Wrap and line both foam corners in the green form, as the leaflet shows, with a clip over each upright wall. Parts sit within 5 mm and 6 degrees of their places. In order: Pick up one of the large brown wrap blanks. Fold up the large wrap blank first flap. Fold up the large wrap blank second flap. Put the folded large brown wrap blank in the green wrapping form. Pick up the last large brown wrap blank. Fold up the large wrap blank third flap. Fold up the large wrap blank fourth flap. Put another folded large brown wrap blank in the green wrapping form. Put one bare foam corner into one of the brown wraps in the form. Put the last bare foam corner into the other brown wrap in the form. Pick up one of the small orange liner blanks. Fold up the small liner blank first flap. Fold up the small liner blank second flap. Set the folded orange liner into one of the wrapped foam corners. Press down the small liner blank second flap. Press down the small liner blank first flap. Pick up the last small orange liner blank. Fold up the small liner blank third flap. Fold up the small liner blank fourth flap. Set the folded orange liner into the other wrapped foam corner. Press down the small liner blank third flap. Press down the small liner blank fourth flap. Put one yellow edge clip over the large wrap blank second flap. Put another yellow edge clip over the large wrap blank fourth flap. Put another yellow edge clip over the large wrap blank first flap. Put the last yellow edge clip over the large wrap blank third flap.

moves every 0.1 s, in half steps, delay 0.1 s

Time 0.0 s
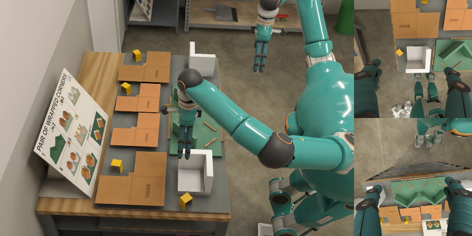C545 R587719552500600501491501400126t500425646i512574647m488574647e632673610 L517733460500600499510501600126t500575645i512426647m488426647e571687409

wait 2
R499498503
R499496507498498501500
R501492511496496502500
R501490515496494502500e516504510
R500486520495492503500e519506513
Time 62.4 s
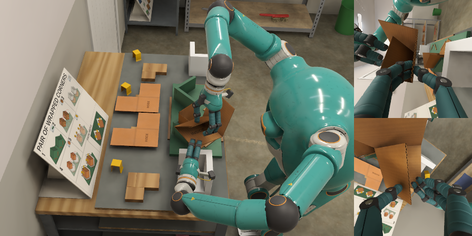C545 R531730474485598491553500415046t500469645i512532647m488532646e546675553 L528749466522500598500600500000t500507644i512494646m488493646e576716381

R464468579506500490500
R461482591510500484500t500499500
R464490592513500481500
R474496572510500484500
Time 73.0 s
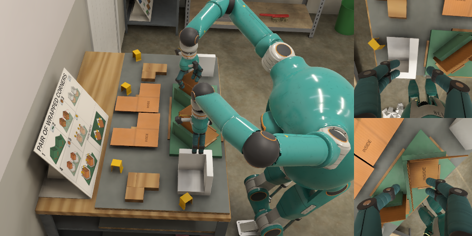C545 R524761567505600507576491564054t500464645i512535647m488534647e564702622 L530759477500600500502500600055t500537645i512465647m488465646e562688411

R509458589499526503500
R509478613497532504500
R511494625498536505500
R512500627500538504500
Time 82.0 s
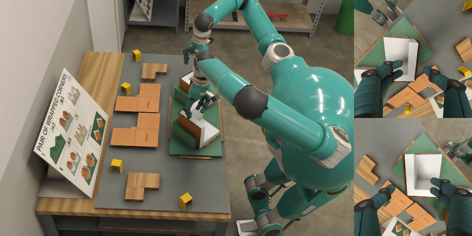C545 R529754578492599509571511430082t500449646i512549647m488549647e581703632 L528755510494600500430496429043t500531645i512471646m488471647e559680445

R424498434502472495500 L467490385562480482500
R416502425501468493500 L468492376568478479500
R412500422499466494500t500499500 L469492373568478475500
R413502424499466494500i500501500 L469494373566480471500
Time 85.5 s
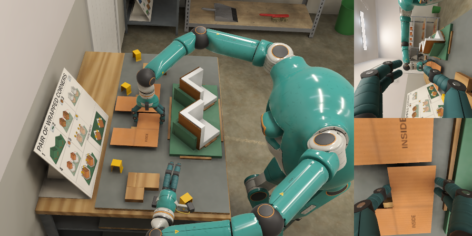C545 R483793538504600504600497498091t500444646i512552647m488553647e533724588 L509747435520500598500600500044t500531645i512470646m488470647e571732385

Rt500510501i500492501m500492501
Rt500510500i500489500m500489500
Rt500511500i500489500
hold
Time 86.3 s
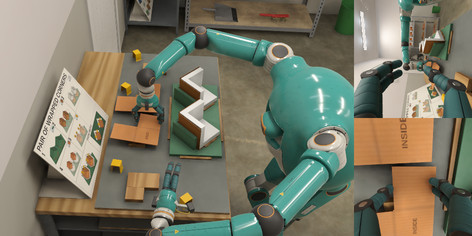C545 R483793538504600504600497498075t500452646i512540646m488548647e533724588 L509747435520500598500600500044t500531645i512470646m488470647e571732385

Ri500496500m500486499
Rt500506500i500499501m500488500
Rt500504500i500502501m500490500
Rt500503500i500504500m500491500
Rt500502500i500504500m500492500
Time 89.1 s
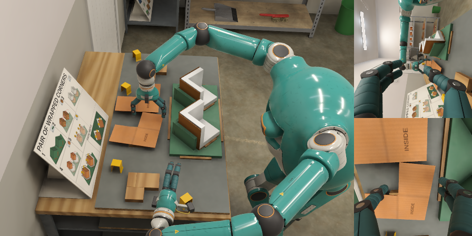C545 R483782538503600503600497498105t500439646i512560647m488561647e534720588 L509747435520500598500600500044t500531645i512470646m488470647e571732385

R500478500
hold
hold
R504502500500508500500
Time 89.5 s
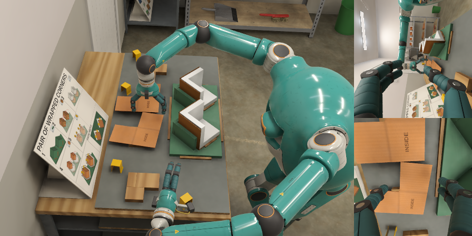C545 R483778538503600503600497498105t500439646i512560647m488561647e534717588 L509747435520500598500600500044t500531645i512470646m488470647e571732385

R509502500500516500500
R512502501500520500500
R511500499500518500500
R506500499500510500500
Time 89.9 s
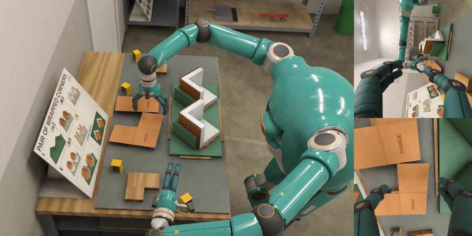C545 R485779538504600503599497486105t500439646i512560647m488561647e535717589 L509747435520500598500600500044t500531645i512470646m488470647e571732385

hold
hold
R500508500
R500518500
R502534499
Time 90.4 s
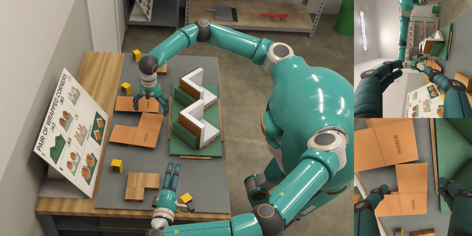C545 R485779538504600503599497484105t500439646i512560647m488561647e535717590 L509747435520500598500600500044t500531645i512470646m488470647e571732385

R500544500
R500550500
R500548500e500514500
R500538500
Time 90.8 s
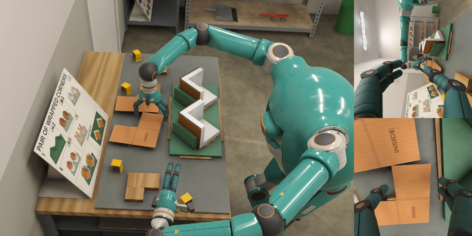C545 R485788538504600503599497484105t500439646i512560647m488561647e534721590 L509747435520500598500600500044t500531645i512470646m488470647e571732385

R500524500
hold
R500502500
hold
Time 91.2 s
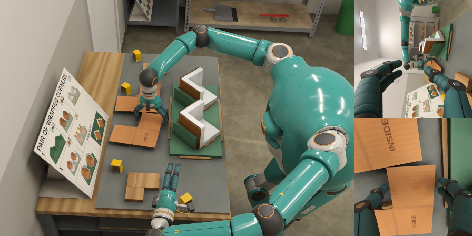C545 R485794538504600503599497484105t500439646i512560647m488561647e534723589 L509747435520500598500600500044t500531645i512470646m488470647e571732385

hold
Rt500508500i500492500m500492500
Rt500511500i500488500m500489500
Ri500488500m500489500
Rt500507500i500495500m500490500
Rt500496500i500499500m500499500
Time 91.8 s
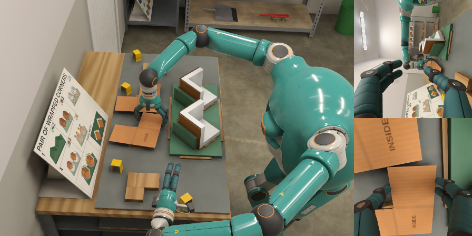C545 R485794538504600503599497484090t500446646i512552646m488552647e534723589 L509747435520500598500600500044t500531645i512470646m488470647e571732385

Rt500502501i500496501m500497501
Rt500507501i500492500m500494500
Rt500511501
Rt500513500i500490500m500491500
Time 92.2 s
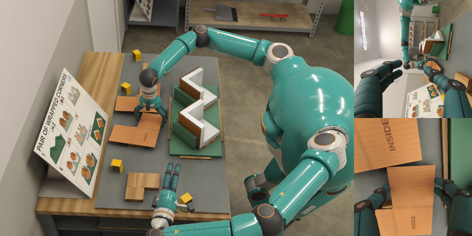C545 R485794538504600503599497484089t500445646i512551647m488551647e534723589 L509747435520500598500600500044t500531645i512470646m488470647e571732385

Rt500513500i500490500m500491500
Rt500513500
Ri500489500
hold
R500492500
R500478500 L498498501498500496500
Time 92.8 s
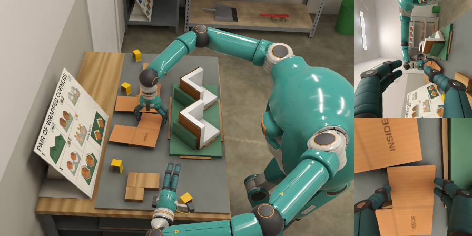C545 R485794538504600503599497484088t500446646i512551647m488550647e534723589 L509747435520500598500600500044t500531645i512470646m488470647e571732385

R501460497 L499496503497500493500
R505446496500504500500 L498496505496500491500
R511428486500512500500 L499494507494500487500
R520410473500520500500 L498490510490500485500
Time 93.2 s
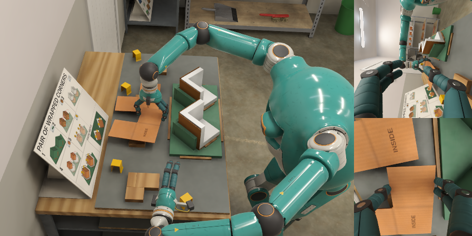C545 R486784537504600503598497481088t500446646i512551647m488550647e534720590 L508746436520502598505600497044t500531645i512470646m488470647e570731385

R529396464500526500500 L498488510489498481500
R533392462500528500500 L497488512487498477500
R534392460500528500500 L498488514487498477500
R537398456499530498500 L497488512488498479500
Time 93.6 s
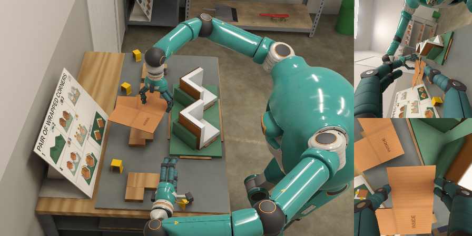C545 R493761530504600502593497463088t500446646i512551647m488550647e535710588 L508744438520508598521597488044t500531645i512470646m488470647e570728385

R545418445499530498500e503452470 L498490510490498483500e502490499
R558450431500530500500 L499492507491498486500e498484501
R570476418500530500500 L498494505494498492500
R574492409499528498500 L497496504496500495500
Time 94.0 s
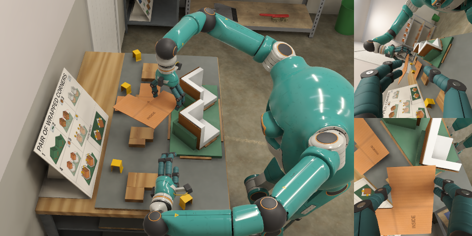C545 R506746514504600501580497440088t500446646i512551647m488550647e536699580 L508742440520513597533593481044t500531645i512470646m488470647e570723385

R575498407499528498500 L499498503498500496500
R578500408499530498500
R579500409499530498500
R574500414499528498500 L502500499
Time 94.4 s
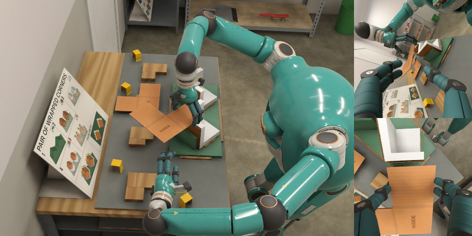C545 R521746496505600500567497426088t500446646i512551647m488550647e535696570 L507742441520514597534592480044t500531645i512470646m488470647e570723385

R560500430500522500500
R539500453500514500500
R521500474499508498500
R508500489497504499500
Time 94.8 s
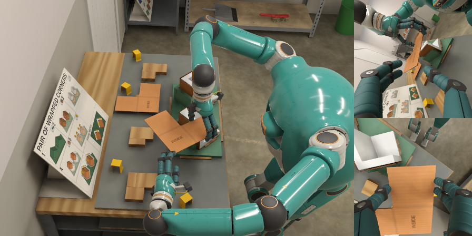C545 R532746482505600500556497417088t500446646i512551647m488550647e535693556 L508742441520514597534592480044t500531645i512470646m488470647e570723385

hold
hold
L499506503503500507500t500496500i500504500m500504500
L500514509510502517500t500495500i500505500m500505500
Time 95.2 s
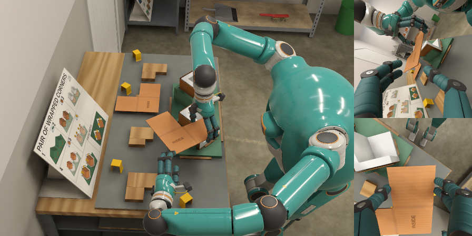C545 R533746482505600499555496417088t500446646i512551647m488550647e535693556 L508742441519513597532593481043t500530645i512470646m488470647e570723385

L501524517520504533500m500505500
L502530523525506543500t500495500i500505500m500505500
L504528531522504538500t500495500i500505500m500505500
L505518539516502525500i500505500m500505500
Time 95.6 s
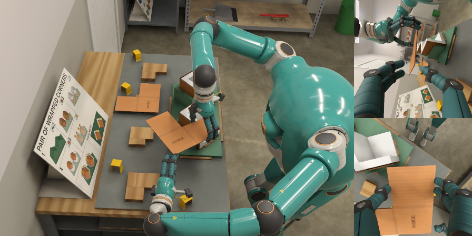C545 R533746482505600499555496417088t500446646i512551647m488550647e535693557 L508747445521504598509599494032t500525645i512476646m488476647e570729385

L509508547509502514500t500496500i500505500m500505500
L510502549t500496500i500505500m500505500
L507500539t500496500i500505500m500505500
L506500526t500496500i500505500m500505500
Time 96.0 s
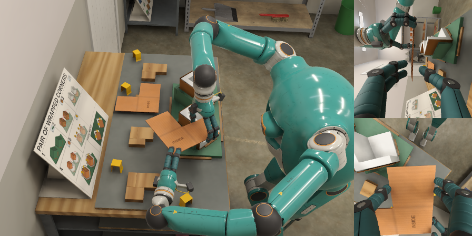C545 R533746482505600499555496417088t500446646i512551647m488550647e535693557 L510748456522500598500600500020t500519645i512482646m488482647e570732386

L504500514t500496500i500505500m500505500
Lt500496500i500505500m500505500
Lt500496500i500505500m500505500
Lt500496500i500505500m500505500
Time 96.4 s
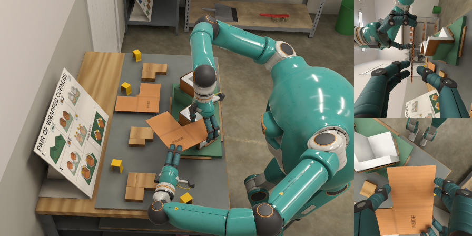C545 R533746482505600499555496417088t500446646i512551647m488550647e535693557 L511748457521500598500600500011t500515645i512487647m488487647e570732385

Lt500496500i500505500m500505500
Lt500496500i500505500m500506500
Lt500496500i500505500m500506500
Lt500496500i500505500
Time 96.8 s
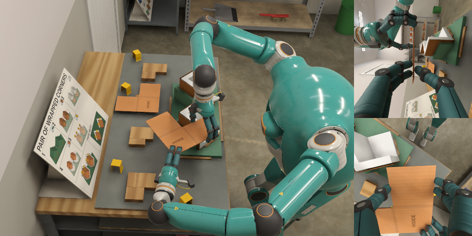C545 R533746482505600499555496417088t500446646i512551647m488550647e535693557 L511748457521500598500600500002t500511645i512492647m488493647e570732385

Lt500495498i500505498m500505498
Lt500482490i500514492m500514492
Lt500471481i500522486m500522486
Lt500469479i500524485m500524485
Rt500509500i500492500m500493500 Li500524486m500524486
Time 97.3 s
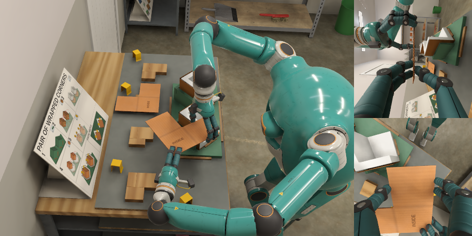C545 R533746482505600499555496417088t500446646i512551647m488550647e535693556 L511748457521500598500600500000t500509645i512494646m488495646e570732385

R500498500t500503500i500497500m500498500
R500496500t500499500i500501500m500501500
R500492500t500498500i500502500m500502500
R500486500t500497500i500503500m500503500
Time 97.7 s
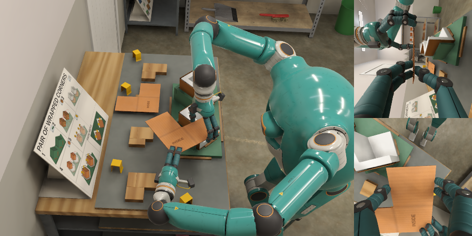C545 R533745482505600499555496417091t500444646i512552646m488552647e535693556 L511748457521500598500600500000t500508644i512494646m488495646e570732385

R500468500t500496500i500504500m500504500
R500454500t500495500i500507500m500507500
R500456500t500497500 L500500500
R500466500
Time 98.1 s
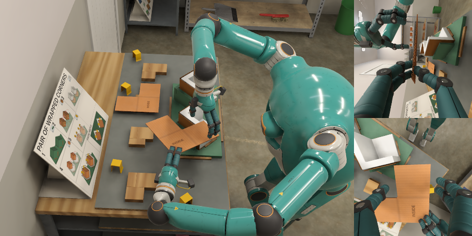C545 R533737482505600499555496417100t500440646i512557647m488557647e536690556 L511748457521500598500600500000t500508644i512494646m488495646e570732385

R500482500
hold
hold
hold
R503500501502490504500t500505500i500496500m500496500
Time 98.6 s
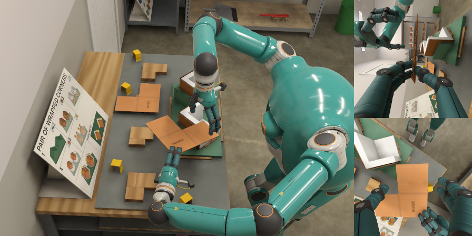C545 R533734482505600499555496417103t500439646i512559647m488559647e537688555 L511748457521500598500600500000t500508644i512494646m488495646e570732385

R504500503502478510500t500513500i500488500m500488500
R508500503502460519500i500488500
R512502506504442527500i500488500m500488500
R514502507506432531500t500504500i500488500m500488500e508484512
